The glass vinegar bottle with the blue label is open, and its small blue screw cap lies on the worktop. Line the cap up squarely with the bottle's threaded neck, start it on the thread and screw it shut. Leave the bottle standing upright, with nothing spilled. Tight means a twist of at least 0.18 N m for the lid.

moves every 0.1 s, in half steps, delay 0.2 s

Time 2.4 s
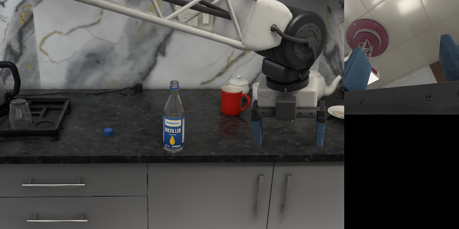C523 R556594438515599508595488470094e415503363

hold
R494502510499488498500
R485502527496472498500
R471504551493446495500
R458508575490420490500
R449510589488404486500
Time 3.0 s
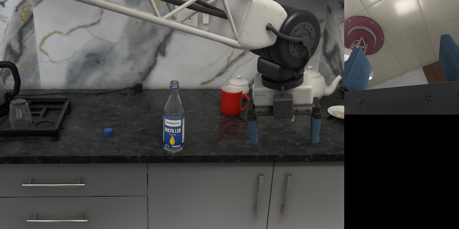C523 R552594444515598508599486491094e415503363

R448510594489400485500
R448510594490398483500
R448510594490400483500
R448510594492400482500
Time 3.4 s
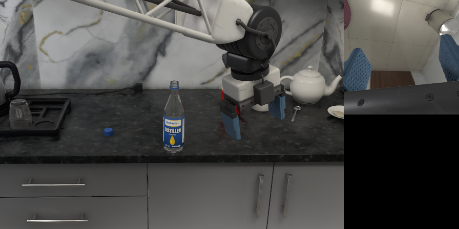C523 R541596464519597512576477560094e415503364

R449510596492402482500
R448510594491402480500
R448512594490402478497
R446512595490400478500
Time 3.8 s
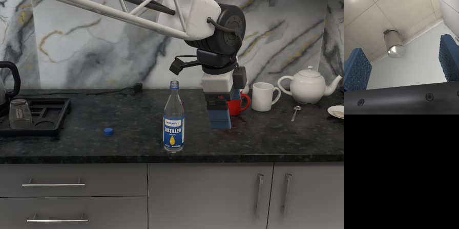C523 R530598484521596520512477597094e417504366

R446514595487400477495
R446514595487402477500
R446514595484402477497
R446514595484400477500
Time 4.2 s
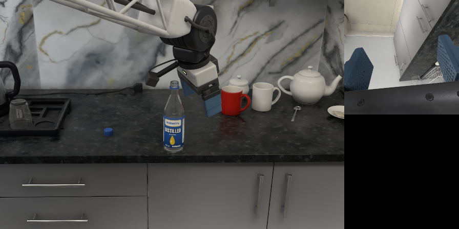C523 R519601504520594526440491580089e420504372

R446516595486400476497
R447516593488402475500
R447518593487402473496
R446518595487402473500
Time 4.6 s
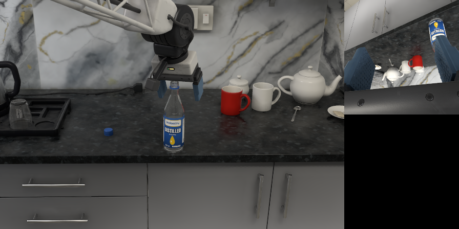C523 R507605525517594529402512518083e424506383

R446520595487402473497
R447518593487402473500
R446522591487400473496
R446524591485400474500
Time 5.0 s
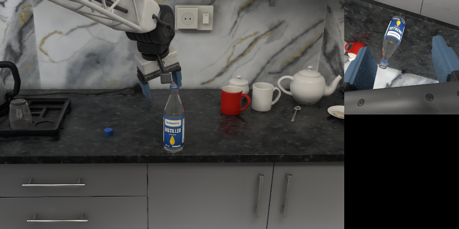C523 R495609545514594530420529447076e428508396

R448524590483402475500
R448526590483402478500
R448528587482402480496
R448530587480402481500
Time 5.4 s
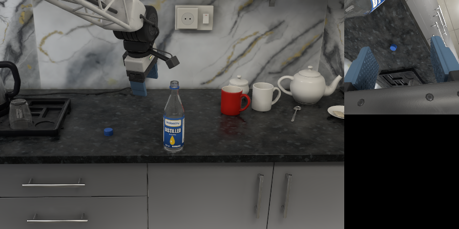C523 R484614565510596527483529406072e430513412

R447532588481404483500
R445538589481408488500
R442542593480414493500
R443548595479428496500
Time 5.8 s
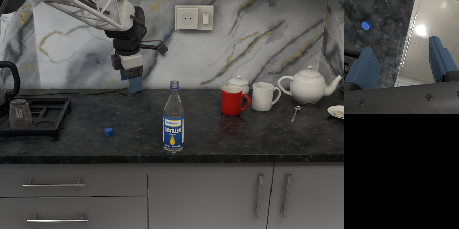C523 R472621584505598518553513416068e431520432

R443554595483446498497
R444560592485466502497
R449566589488484502497
R451576583492494502497
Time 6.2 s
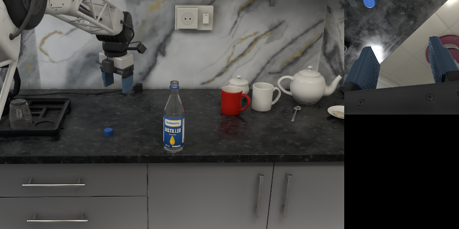C523 R460632604501600505583502444068e431533455

R456586576494498501497
R463594560
R475600544
R485584527
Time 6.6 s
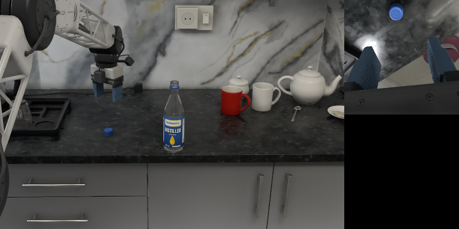C523 R451650620500600500585500447065e429548474

R494560513
R498530504
hold
hold
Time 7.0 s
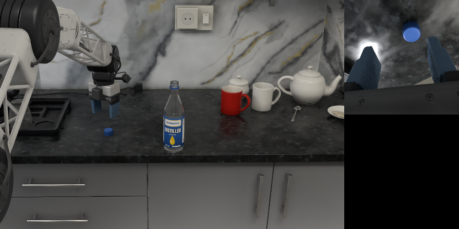C523 R449664624500600500584500446065e429554480

hold
R502504499
R507514489
R513528479500500500491
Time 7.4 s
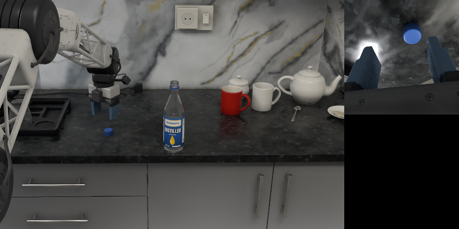C523 R449664624500600500584500446065e429554480

R511542480
R506552487500500500485
R504546495
R503538498
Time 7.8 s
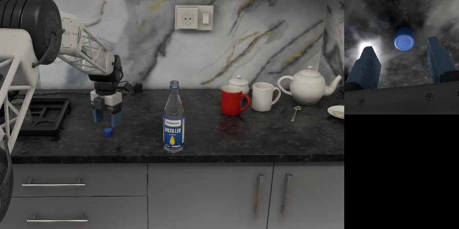C523 R451672620500600500584500446061e430555480

R502526499
R499516498500500500460
R500506500500500500460
R500502500500500500464
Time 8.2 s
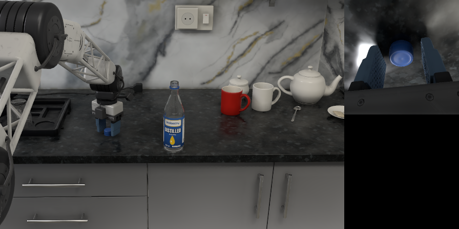C523 R451678620500600500584500446036e430557482

hold
hold
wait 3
R500478500
R500452500
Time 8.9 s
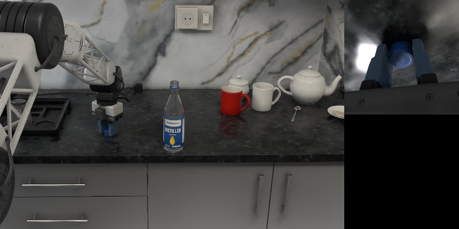C523 R451678620500600500584500446031e430557482

R500416500500502500500
R502394499498504501500
R504376500500506500500
R508374498500508500500
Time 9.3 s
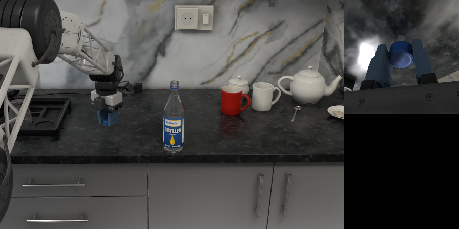C523 R451662620500600500584500445031e430552477

R515376494500508500500
R522378490500510500500
R534382483500510500500
R547392478498510501500
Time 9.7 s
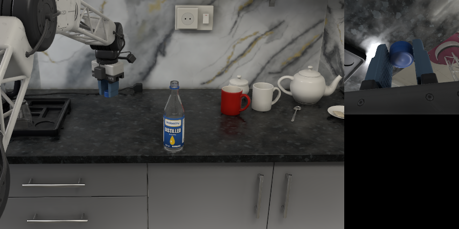C523 R454635618500600501580500440031e430543469

R565404469498510501500
R584422461500510500500
R599446455500510500500
R606468451499510498500
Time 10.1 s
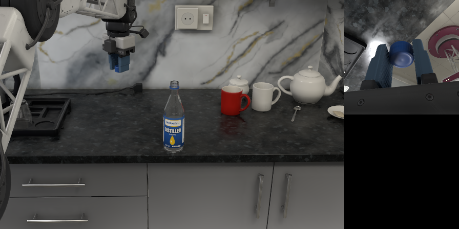C523 R468615612500600500575500434031e434537461

R609488449499510498500
R611498448500508500500
R609516449500508500500
R598522453500508500500
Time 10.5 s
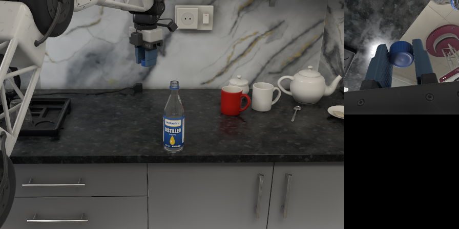C523 R491611601500600500570500429031e443534455

R572522465
R545516479
R522510490
hold
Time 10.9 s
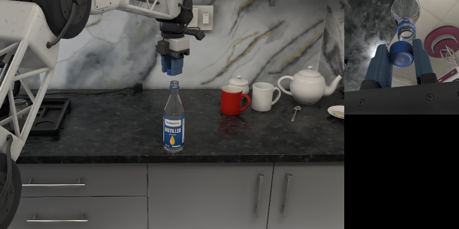C523 R507615593500600500568500427031e449533451

R500500500
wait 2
R497508502
R492516502
R494522501
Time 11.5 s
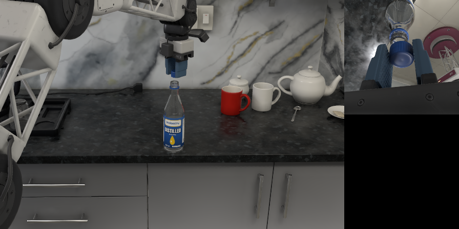C523 R508616593500600500568500427031e449534451

R498522501
R500524500
R500522500
R500516500
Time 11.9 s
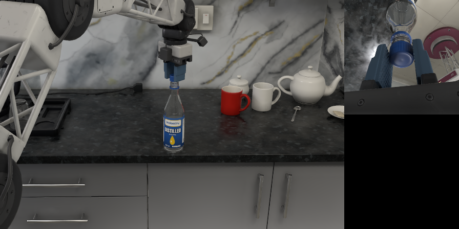C523 R507620593500600500568500427031e449534452

R500512500500506500500
R500506500500524500500
R500506500500546500500
R500506500500572500500
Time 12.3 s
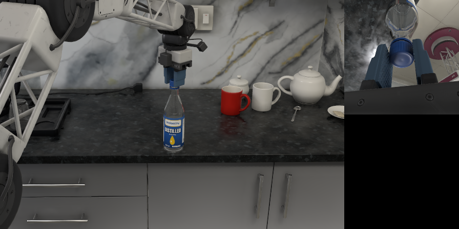C523 R507623593500600500565500424031e450535453

R500506500500590500500
R501506502500598500500
R501506502500600500500
R500506500500600500500
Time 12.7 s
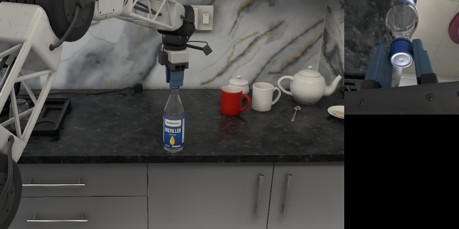C523 R507623593500600500515500401031e450535453

R500506500500598500500
R500506500500598500500
R500506500500600500500
R500506500500600500500
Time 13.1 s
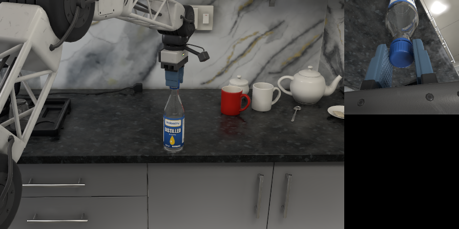C523 R507623593500600500446500416031e450535453

R502506499500600500500
R502508499500600500500
R500508500500600500500
R500508500500600500500
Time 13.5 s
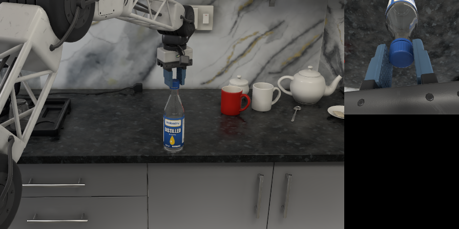C523 R507623593500600500403500475031e450535453

R500512500500598500500
R502514499500598500500
R502516499500600500500
R502520499500600500500
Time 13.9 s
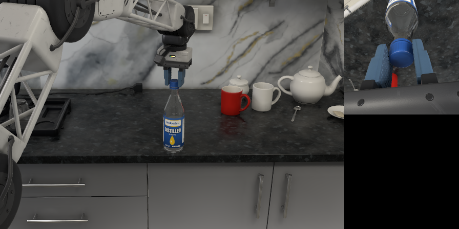C523 R507623593500600500411500545031e450535453

R500524500500598500500
R500526500500598500500
R500528500500596500500
R500530500500596500500
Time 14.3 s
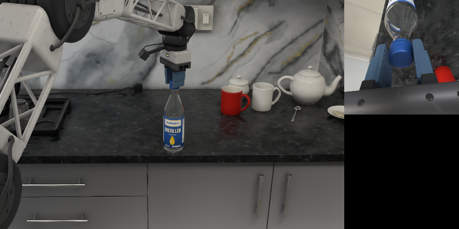C523 R507624593500600500456500590031e450535453

R500532500500594500500
R500532500500590500500
R500532500500584500500
R500532500500576500500
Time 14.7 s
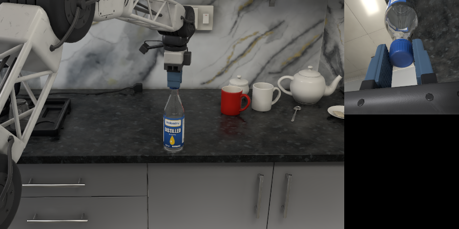C523 R507624593500600500532500595031e450535453

R500532500500568500500
R500532500500558500500
R500532500500550500500
R500532500500540500500
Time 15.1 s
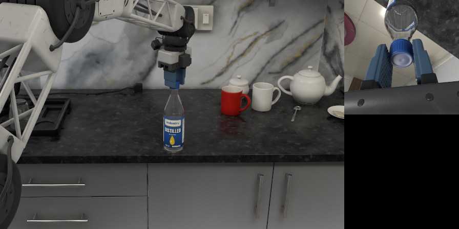C523 R507624593500600500575500566031e450535453

R500532500498530501500
R500532500498520501500
hold
hold
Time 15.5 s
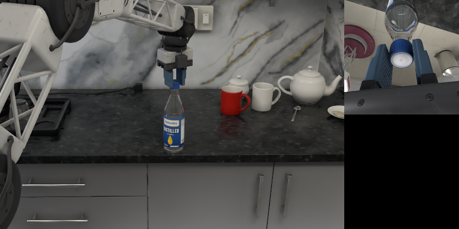C523 R507624593500600500589500545031e450535453

R500516500
R500504500500502500526
R499502498
hold
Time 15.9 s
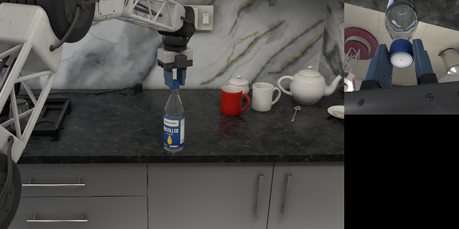C523 R508624593500600500590500544031e450535453

hold
hold
hold
R500496500
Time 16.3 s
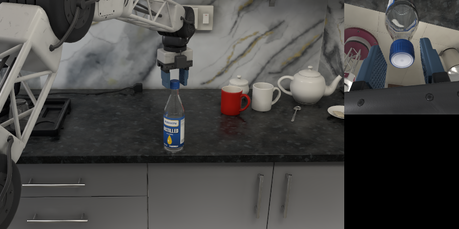C523 R507624593500600501590500543057e450535453

R500480500
R501460497500500500517
R498432492503500498500
R494412485509500495529e483458459
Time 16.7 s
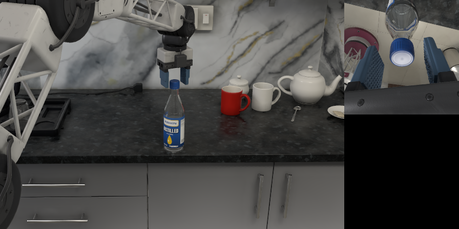C523 R507621593500600501590500543057e449534452

R488406470522500490500e470434427
R481418455532500488500e460424401
R476430442536500486500e453426386
R474446434531500487500
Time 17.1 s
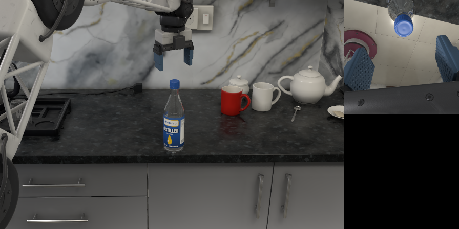C523 R506604588505599512590490542086e443522437

R476462442520500491500
R483478459510500497500
R490492478
R495494491502500499500
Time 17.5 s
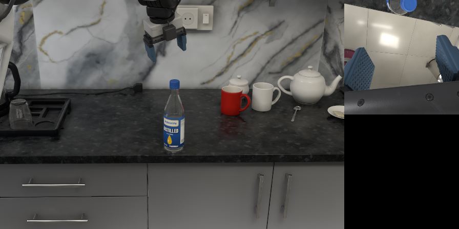C523 R501593576513594531589475539086e436512418

hold
hold
hold
hold
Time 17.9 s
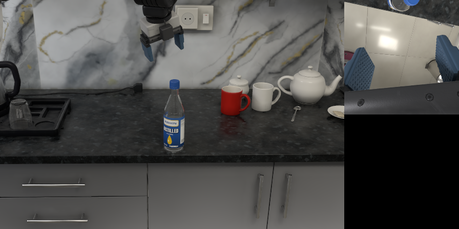C523 R500592574513594532588474539086e435512417

hold
hold
hold
hold
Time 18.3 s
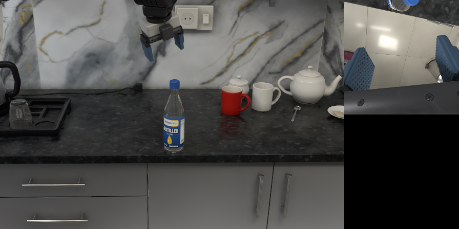C523 R500592574513594532589474539086e435512417

hold
hold
hold
hold
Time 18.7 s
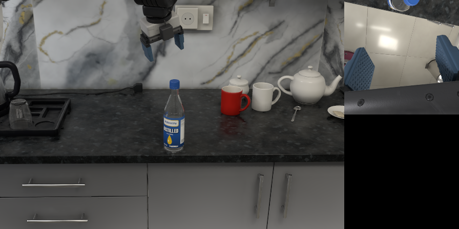C523 R500592574513594532589474539086e435512417

done
